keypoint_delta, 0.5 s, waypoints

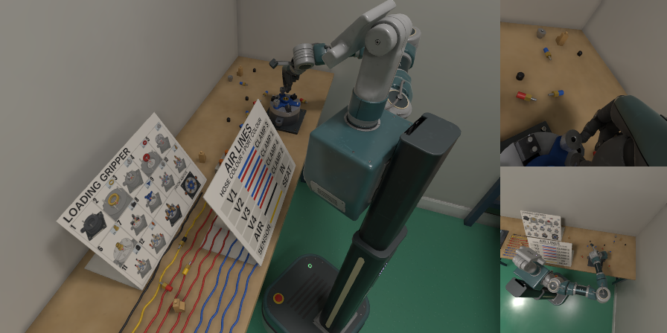R 149 760 1143, -1 100 0, -18 0 98, 4, tips 15 37 122, 15 67 125, 7 43 71, -10 40 63, -21 39 57. Base. Camera 884, 0 73 68, 100 0 0

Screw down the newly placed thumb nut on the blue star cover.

R473500515502500492498500509t500489503i500498500m500500500r500499501l500500503 B499500498
